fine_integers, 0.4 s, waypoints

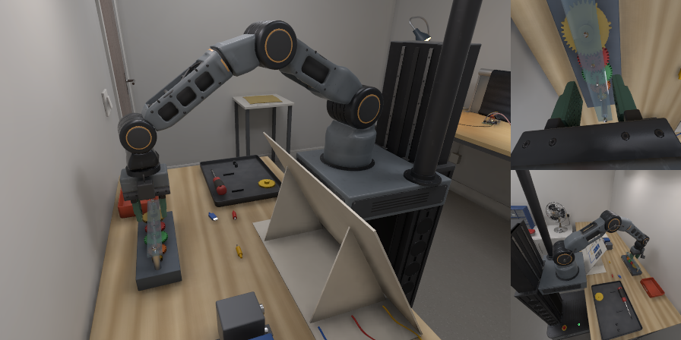R 623 85 117, 0 0 -100, -100 -1 0, 42. Base. Camera 566 717 498, -26 -86 -43, -96 29 -1
62299,8471,11731,22336,-22051,-54,4233,0,0,0

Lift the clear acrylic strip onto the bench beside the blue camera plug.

62288,8416,9073,22384,-21995,-42,4232,5,-2,0
